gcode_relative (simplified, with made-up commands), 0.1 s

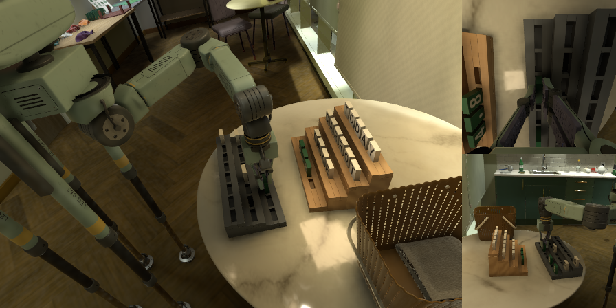R 614 -97 814, 0 0 -100, -100 -5 0, 11. Base. Camera 596 -577 1346, -9 75 -65, 98 -6 -19

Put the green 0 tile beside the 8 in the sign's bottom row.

G91 G1 X5.8 Y-0.3 Z7.4 A-0.1 B0.0 C9.0 S0.3
